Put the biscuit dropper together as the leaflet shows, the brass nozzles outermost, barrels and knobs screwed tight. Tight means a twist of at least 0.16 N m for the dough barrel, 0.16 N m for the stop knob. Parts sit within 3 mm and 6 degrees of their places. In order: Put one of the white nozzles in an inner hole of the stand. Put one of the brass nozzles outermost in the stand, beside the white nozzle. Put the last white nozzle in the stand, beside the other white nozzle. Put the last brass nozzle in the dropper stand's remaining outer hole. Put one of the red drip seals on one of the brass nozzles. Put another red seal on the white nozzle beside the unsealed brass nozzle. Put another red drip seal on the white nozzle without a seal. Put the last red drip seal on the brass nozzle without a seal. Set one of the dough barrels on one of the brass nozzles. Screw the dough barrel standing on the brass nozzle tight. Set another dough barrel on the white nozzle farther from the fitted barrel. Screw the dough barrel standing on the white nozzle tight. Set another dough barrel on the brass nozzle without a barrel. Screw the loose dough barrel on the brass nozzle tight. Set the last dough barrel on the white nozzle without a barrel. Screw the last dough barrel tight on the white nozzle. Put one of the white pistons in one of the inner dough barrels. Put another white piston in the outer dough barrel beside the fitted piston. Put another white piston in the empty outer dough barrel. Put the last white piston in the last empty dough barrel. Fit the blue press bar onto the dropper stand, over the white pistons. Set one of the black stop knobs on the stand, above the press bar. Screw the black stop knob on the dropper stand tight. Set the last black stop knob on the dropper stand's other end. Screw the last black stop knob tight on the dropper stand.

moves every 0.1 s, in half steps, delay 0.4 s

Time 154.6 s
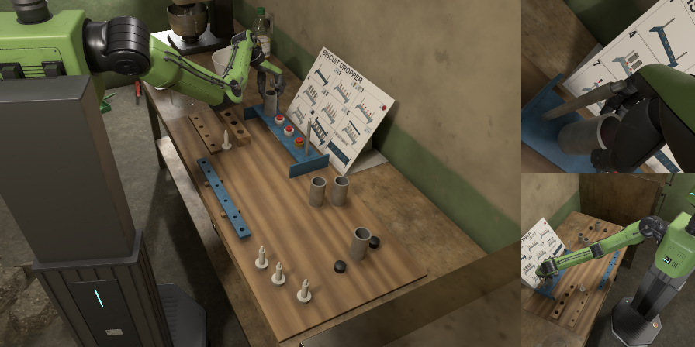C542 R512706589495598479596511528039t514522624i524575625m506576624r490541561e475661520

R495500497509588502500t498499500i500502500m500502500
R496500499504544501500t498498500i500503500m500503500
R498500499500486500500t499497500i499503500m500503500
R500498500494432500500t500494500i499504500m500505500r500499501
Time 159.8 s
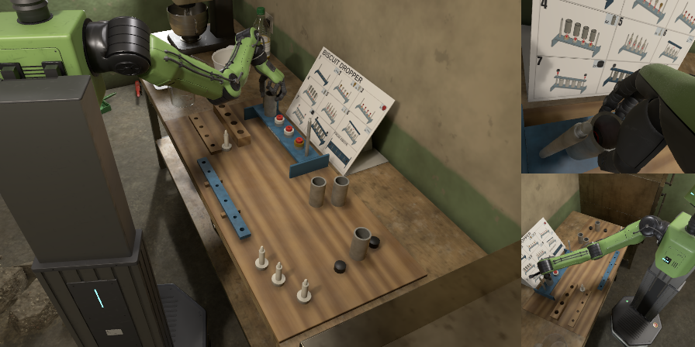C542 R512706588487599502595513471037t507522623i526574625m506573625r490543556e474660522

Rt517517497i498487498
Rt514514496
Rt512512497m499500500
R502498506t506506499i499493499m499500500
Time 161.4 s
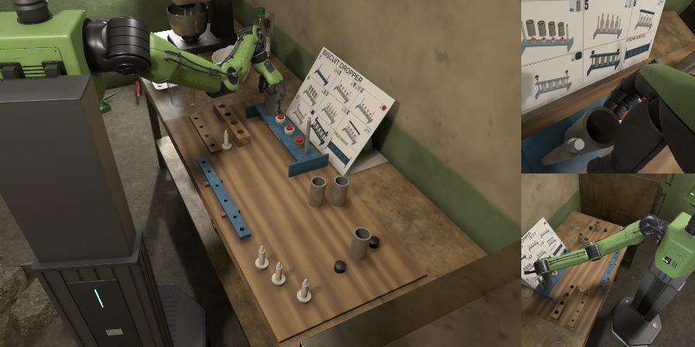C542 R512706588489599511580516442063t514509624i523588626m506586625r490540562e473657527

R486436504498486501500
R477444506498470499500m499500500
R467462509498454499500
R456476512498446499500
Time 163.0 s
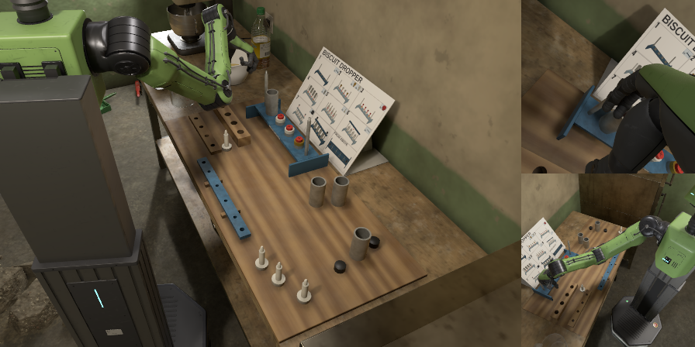C542 R482684596493599489586511549063t515508624i524586626m506586625r490541566e467666522

R432488516500444492500
R426490518499444490500
R421490522500446492500
R422490519502450493500
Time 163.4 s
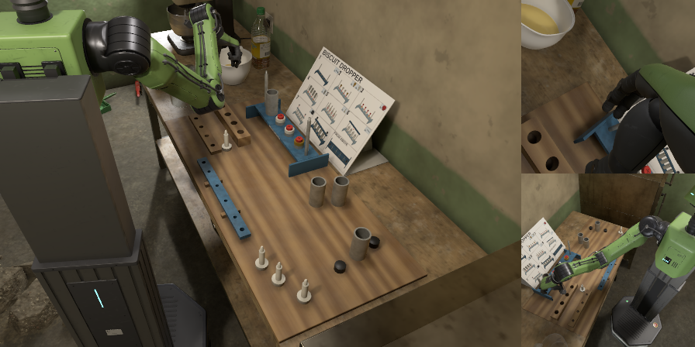C542 R470682599505599487560508580063t515508624i524586626m506586625r490541566e461669522

R426490518502456493500
R445494513501470496500
R472498505500488500500
hold
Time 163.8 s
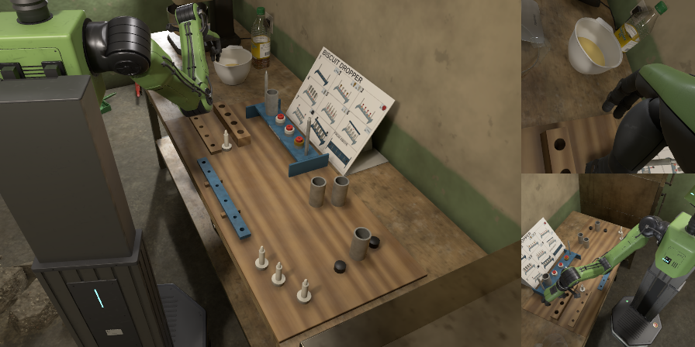C542 R454680604516598491524505597063t515508624i524586626m506586625r490541566e451672524

R500500500
R500500500500500500500
hold
hold
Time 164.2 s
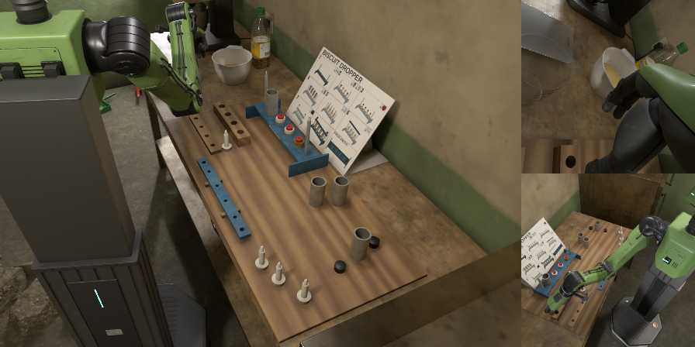C542 R447679605519598494511504599063t515508624i524586626m506586625r490541566e446673525

R500500500 B500500498
B500500493
B500500483
B500500474
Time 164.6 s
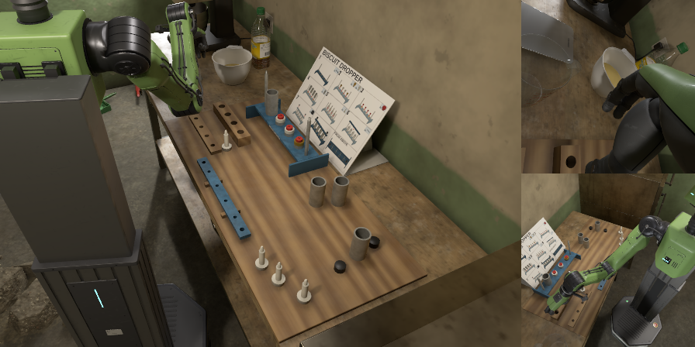C542 R447679605519598494510504599063t515508624i524586626m506586625r490541566e446673525

B500500465
R501500497 B500500457
B500500449
R502500499 B500500443
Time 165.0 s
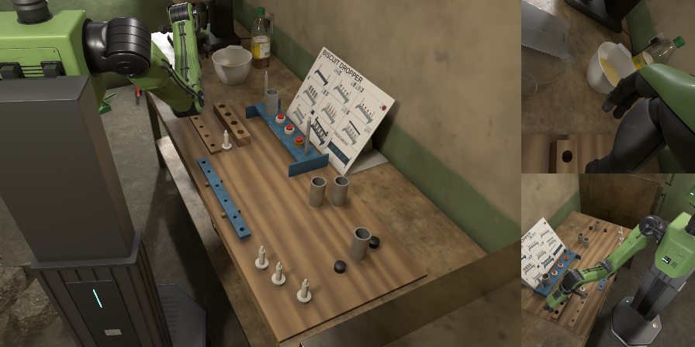C542 R452679603519598494514504599063t515508624i524586626m506586625r490541566e447673524

B500500437
R502498499 B500500431
B500500426
B500500423
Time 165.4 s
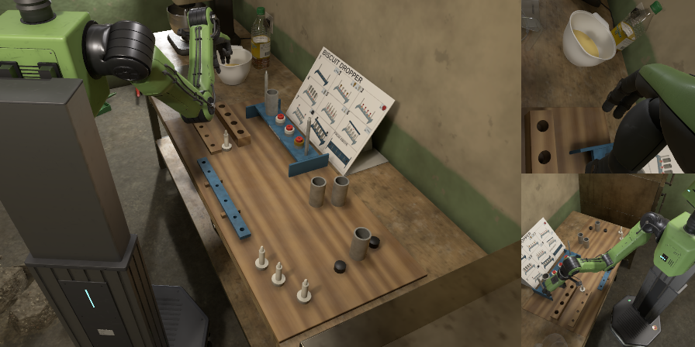C542 R475679591518598491529504596063t515508624i524586626m506586625r490541566e458673513

B500500420
B500500418
B500500417
B500500417
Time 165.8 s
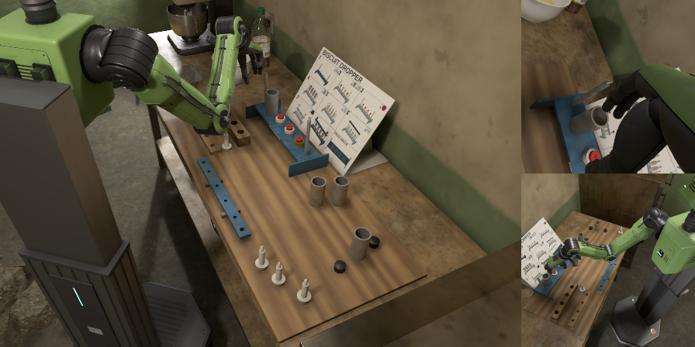C542 R503679569515598487549504587063t515508624i524586626m506586625r490541566e470673496

B500500418
B500500420
B500500424
B500500428
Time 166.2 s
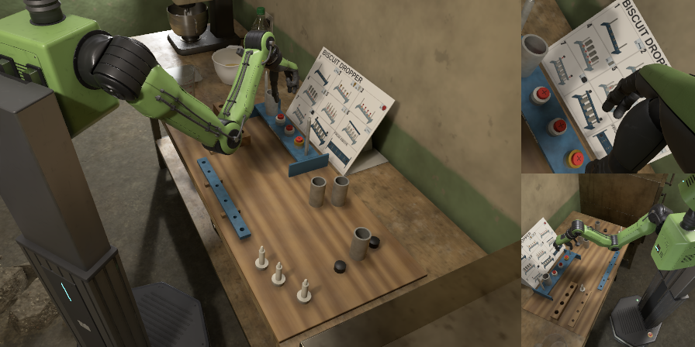C542 R528679537512598484569504572063t515508624i524586626m506586625r490541566e477673474

B500500433
B500500438
B500500445
B500500452
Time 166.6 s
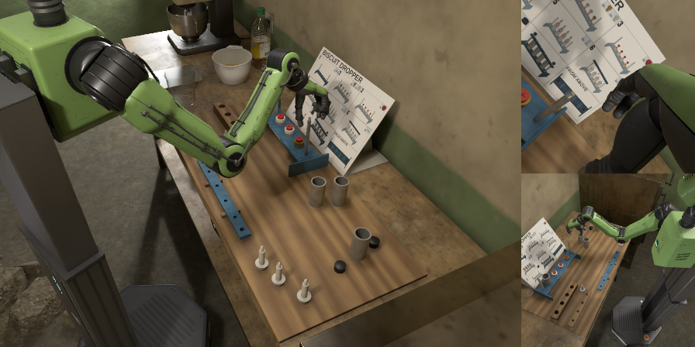C542 R542679506508598482582504557063t515508624i524586626m506586625r490541566e480673458

B500500460
R500500502 B500500468
B500500477
B500500485
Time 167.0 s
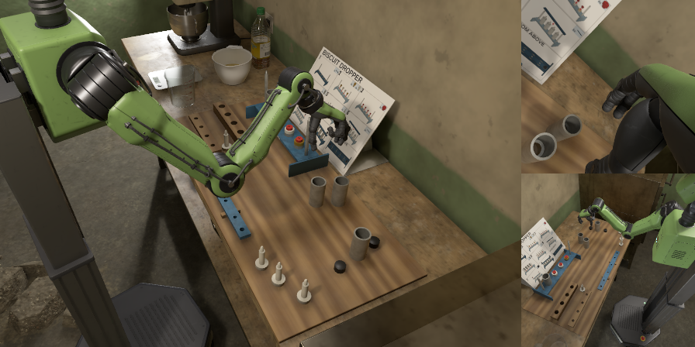C542 R549679475504598481592504539063t515508624i524586626m506586625r490541566e478673438

R500500502
hold
hold
hold
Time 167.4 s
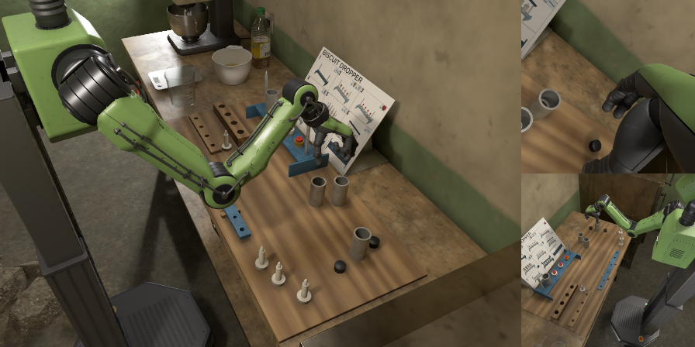C542 R550679463503598480595504532063t515508624i524586626m506586625r490541566e477673431

hold
hold
R498518514500492500500
R493538529498484498500
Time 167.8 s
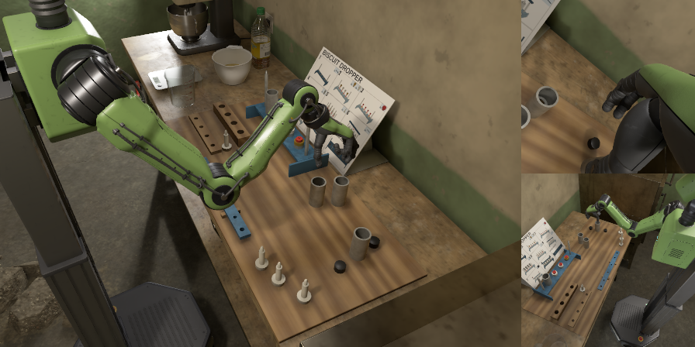C542 R550679463503598480595504532063t515508624i524586626m506586625r490541566e477673431

R491558543498474498500
R489568553497468495500
R486580558495464493500
R486586558495464491500
R487584553497470493500
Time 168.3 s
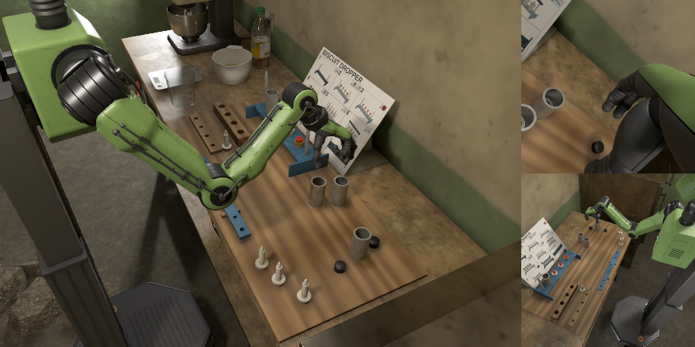C542 R549685467505598480592503540063t515508624i524586626m506586625r490541566e472676433

R491578543499476494500
R493570527499486496500
R496562513500492498500
R499550506
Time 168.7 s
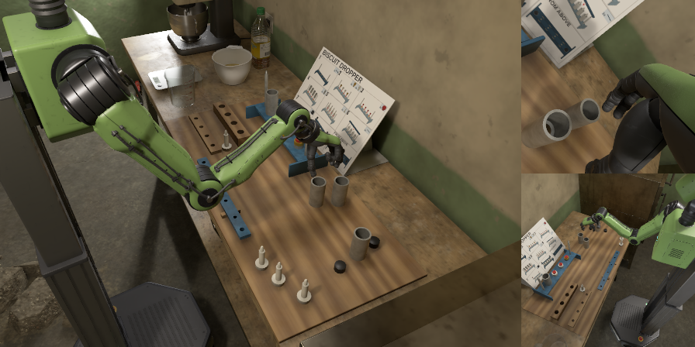C542 R547700477514597479580502560063t515508624i524586626m506586625r490541566e465680437

R498540502
R498522500
hold
hold
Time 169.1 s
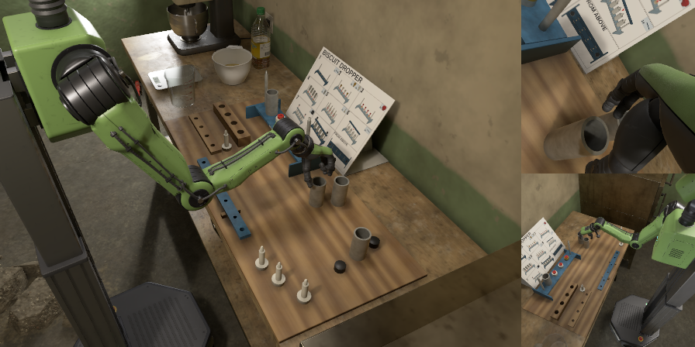C542 R546717484519596480572500569063t515508624i524586626m506586625r490541566e459683439

hold
R500500500
hold
R500500498
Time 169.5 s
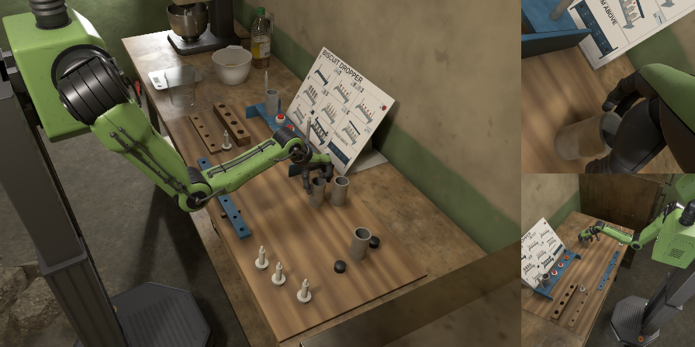C542 R546721484519596480572500569063t515508624i524586626m506586625r490541566e458683439

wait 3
Rt500509500i500493500m500492500
Rt500512500i500489500m500488500
Rt500512500i500489500m500488500
Rt500503500i500499500m500499500
Rt501507499i499498499m500498499r500500498
Rt501515497i499494499m500494498r500500497
Rt501517496i499491498m500491497r500500497
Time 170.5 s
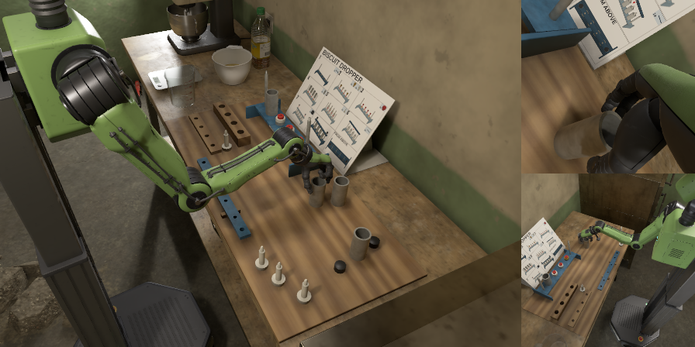C542 R546721484519596480572500569049t515515624i524579626m506579625r490541566e458683439

R500500500500500500500t501518496i499489498m500489497r500500497
R500488498t501518496i499489498r500500497
R499466496500502500500r500500497
R498444486500506500500m500490498r500500497
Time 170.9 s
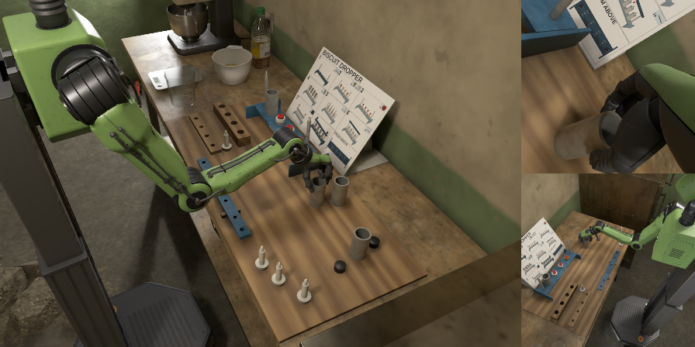C542 R546721484519596480572500569040t515520624i524576625m506576625r490541564e458683439

R495428469500510500500
R492422452500516500500r500501497
R490420439500520500500
R489422433500524500500
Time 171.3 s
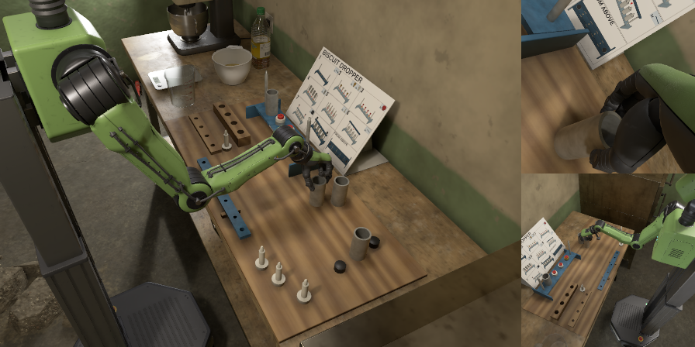C542 R546716483519596480573500568039t515521624i524575625m506574625r490541560e459683438

R489428435500524502500t500517497i499491499m500491498r500501499
R492438442498522502500r500502499
R492448450498520500500i499492499
R494462464500516500500t501516497m500492498
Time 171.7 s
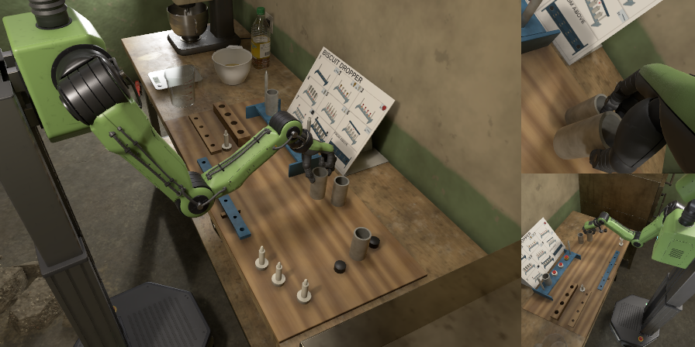C542 R544700472517596478581499559039t515520624i524575625m506574625r490542556e462682431

R497482481t501514497i499493499m500493498
Rt501513497i499494499
Rt501512498m500494498
Ri499495499
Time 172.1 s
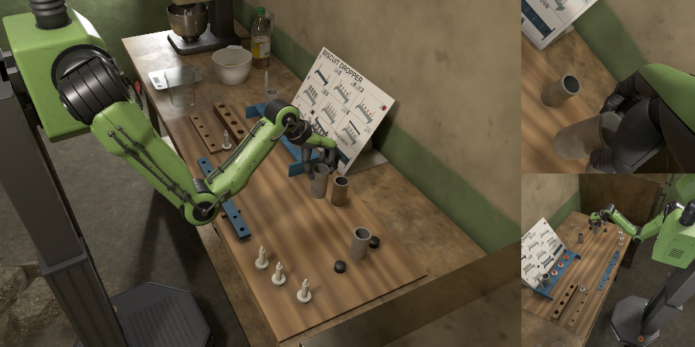C542 R542688461513596475588500547039t515520624i524574625m506574625r490543555e465681425

B500500502
B500500511
Rt501514497i500493499m500493498 B500500523
R499498504t501515497 B500500536
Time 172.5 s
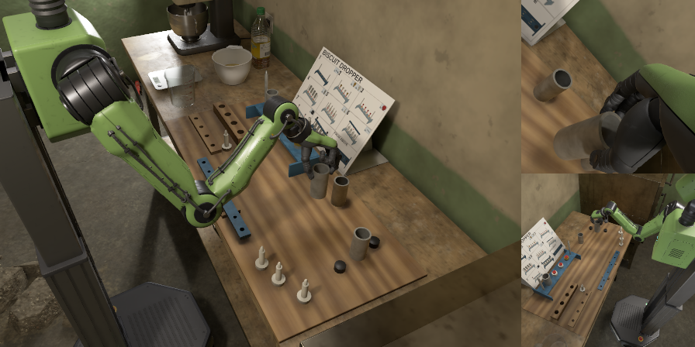C542 R542686459512596475590500543040t515520624i524575625m506574625r490544555e466680424

B500500547
R499498504 B500500557
Rt501514497 B500500565
R499500502 B500500571
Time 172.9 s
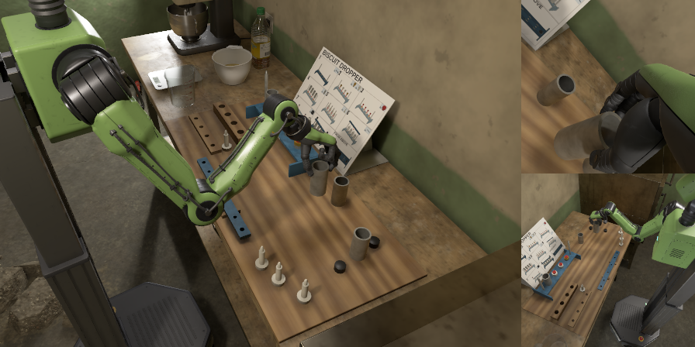C542 R541686466513596476588500547040t515520624i524574625m506574625r490544555e468680429

B500500575
R499498502 B500500577
B500500577
B500500576
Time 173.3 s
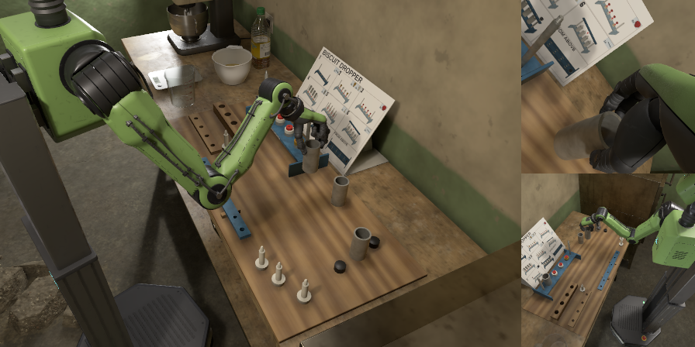C542 R537686493517596478578500562039t515520624i525574625m506574625r490544555e471680445

B500500572
B500500566
B500500559
B500500550
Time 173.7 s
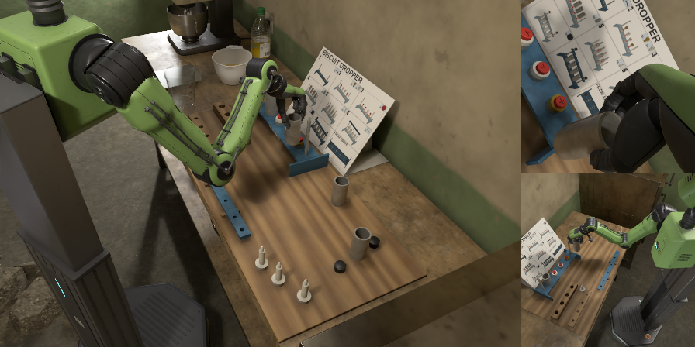C542 R524686527522596483562500579039t515520624i525574625m506574625r490544555e471680464

B500500539
R500500497 B500500527
B500500515
R500498497
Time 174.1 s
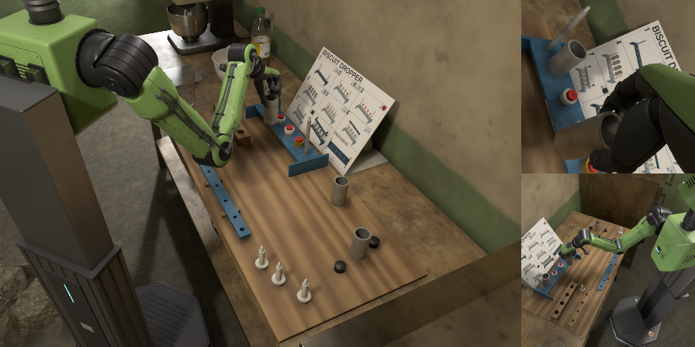C542 R507686552525596487546500589039t515520624i525574625m506574625r490544555e468680479

hold
hold
hold
hold
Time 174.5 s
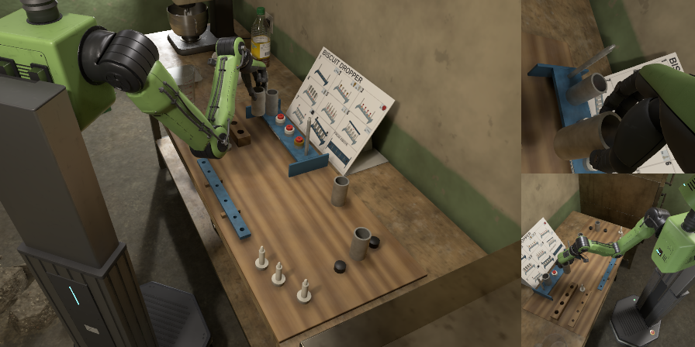C542 R500686559526596489539500592039t515520624i525574625m506574625r490544555e467680483

R522500498500508500500
R547502495500518500500
R571504491500524500500
R582508490500528500500
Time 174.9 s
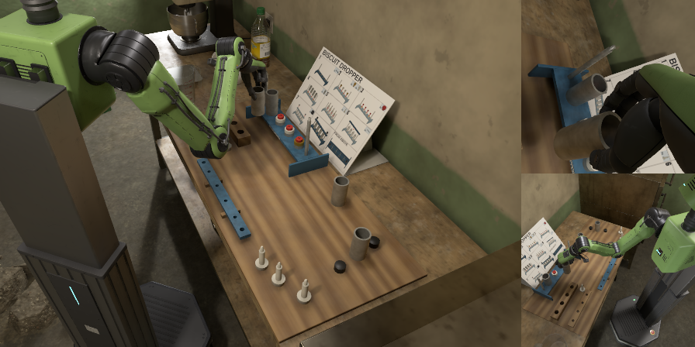C542 R500686559526596489539500592039t515520624i525574625m506574625r490544555e467680483

R584514488500530500500
R576518489501526502500
R561524492502520499500
R545528495502512499500
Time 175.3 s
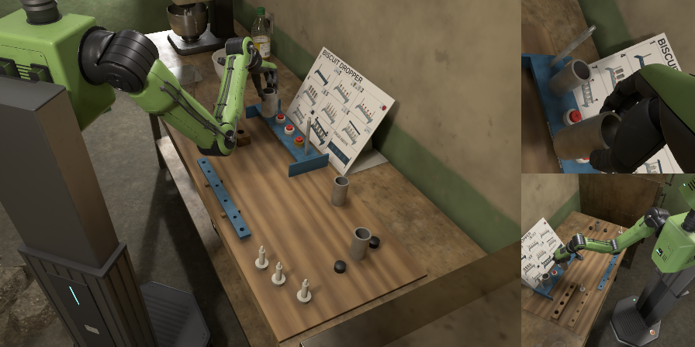C542 R514687558523596485554500584039t515520624i525574625m506574625r490544555e475676482

R525530495
R509528498
R502516499
R499504498t502514497
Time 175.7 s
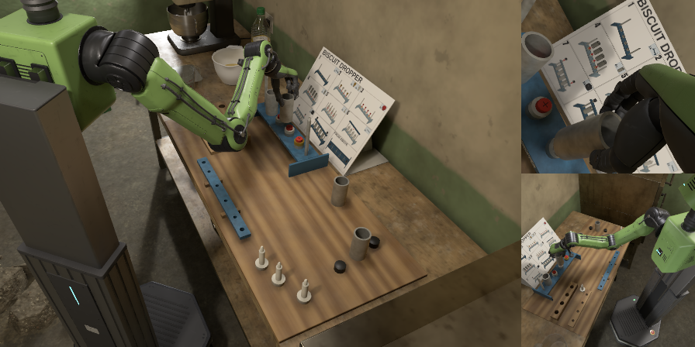C542 R527693556520596482566500575039t515520624i525574625m506574625r490544555e480673481

hold
hold
R500498500500500500500
hold
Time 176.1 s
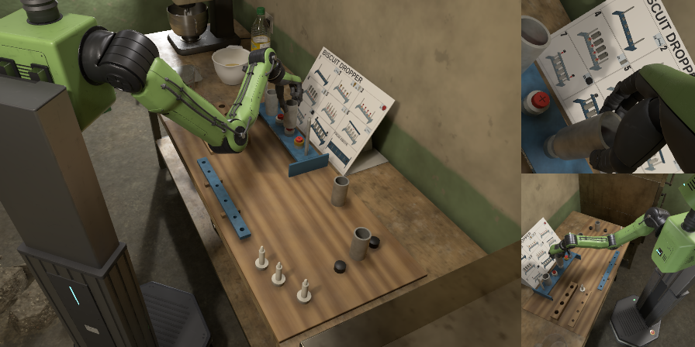C542 R529697556520596482567500575039t515520624i525574625m506574625r490544555e480673480

R498498501
hold
R497498500
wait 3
R498506501
R500512500
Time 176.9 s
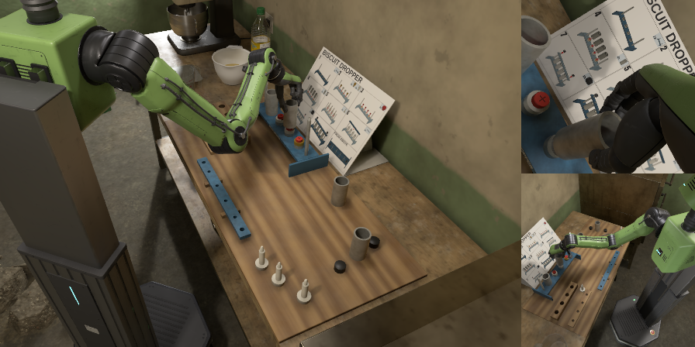C542 R528697556520596482567500575039t516520624i525575625m506574625r490544555e480674480

R500514500498500501500
R500514500
R498512501500498500500t500515497
R497512500
R499512498
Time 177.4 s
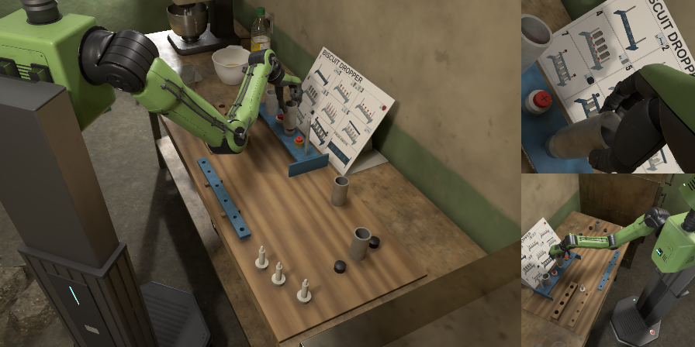C542 R529699556520596482566500575039t516520624i525575625m506574625r490544555e480674480

R500514500
R498512501500498500500
R498510501
R500508500
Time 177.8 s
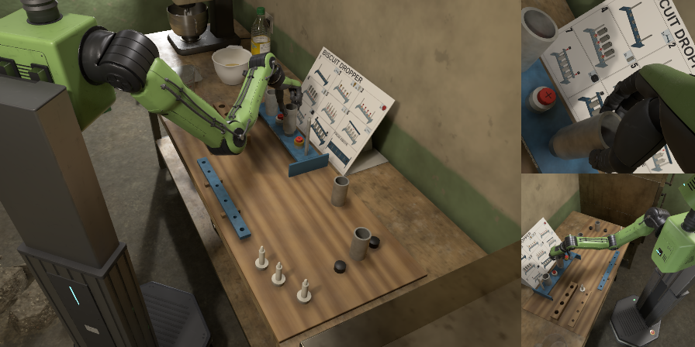C542 R529701556520596482566501575039t516520624i525575625m506574625r490544555e479674479

R500506500
hold
hold
Rt500507499i499497499m500496499
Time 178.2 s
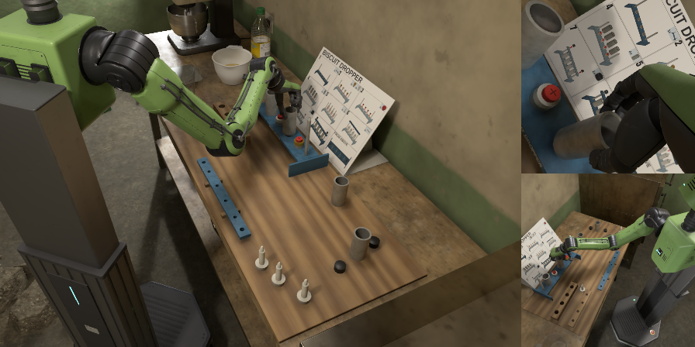C542 R529704556520596482565501576039t516520624i525575625m506574625r490544555e478675479

Rt501500500i500500501m500499500
Rt500499500i500502500m500501500
Rt500498500i500503500m500503500
Rt500497500i500504500m500504500
Rt500493500i500506500m500507500r500499502
Rm500505500r500497506
Rr500497506
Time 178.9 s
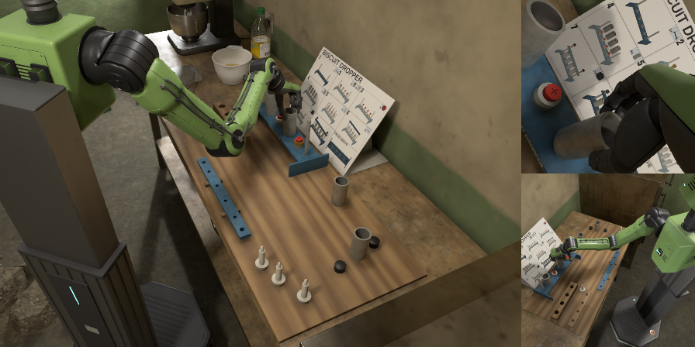C542 R529705556520596482565501576043t516518624i524576626m506575625r490544555e478675479

Rt500499500r500498506
Ri499500500r500500505
R498500501490488498500
R497502505471470496500r500500502
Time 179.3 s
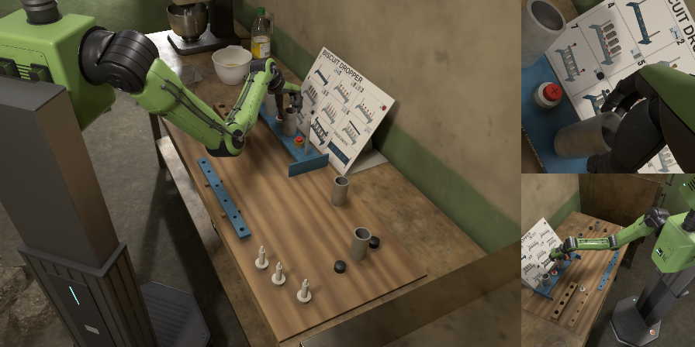C542 R529705556519596482565501576055t515512624i524582626m506582625r490541559e478675479

R495502507458456496500t500505500i500492500m500492500
R495502507455448495500i500490500m500490500
R495502504466458497500t500505500i500495500m500495500
R497500500483480498500t499504500i500500499
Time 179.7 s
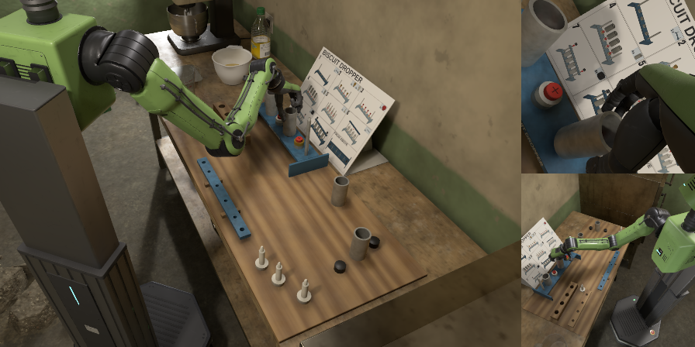C542 R528705556522595478560505580056t515511624i524582626m506582625r490541565e478674482

Rt499504500m500501500
Rt500505499i500494499m500496499
R498500501t501511498i499489499m500491498r500500497
Rt501517497i499485498m500488497
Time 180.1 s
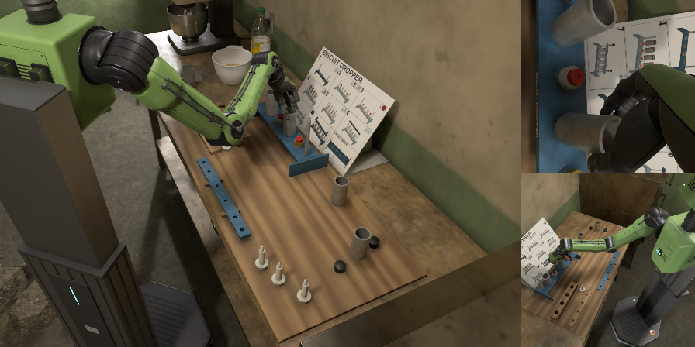C542 R528705556534586462535526590045t516516624i524576626m506575625r490540566e477672488

Rt501517497i499487498r500500497
R500498497506524508500t501519496i499487498r500500497
R506498498516568523500
R512498498524600529500m499490497r500500497
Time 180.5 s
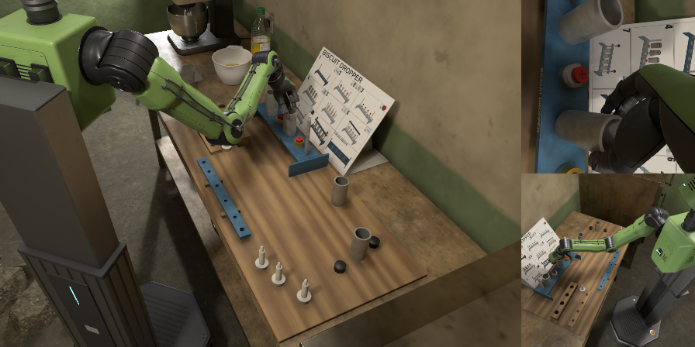C542 R528705556534586462533527590042t516518624i523576625m506574625r490540564e477672488

R510498497529610526500
R506498492529612520500t503518497i499489498m500491498r500501497
R505498491530614514500
R502500490529614510500
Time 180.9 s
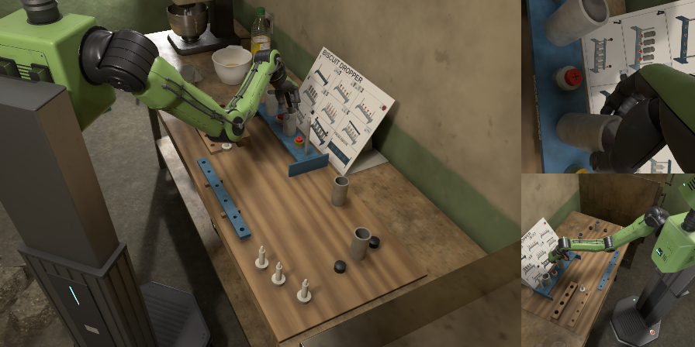C542 R529705556519590461550525583041t514518624i524576625m507573625r490540561e478670490

R498500491529614507500t504517497i499490498r500501499
R496500493524614507500t504516497i499491498m500492498
R496502495514616511500r500501499
R496502501503618513500t502515498i499492499r500501499
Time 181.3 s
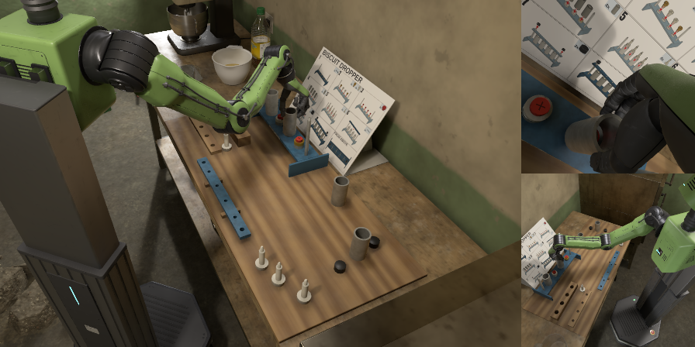C542 R529705556477597488595525517041t514518624i524574625m506573625r490541557e482666493

R495500504493618516500t502516497m500493499
R494500508489616512500t501509499i499497500m500496500
R495498509487614500500t500501500i500501500m500501500r500499501
R495498509491588495500t500499500i500502500m500502500
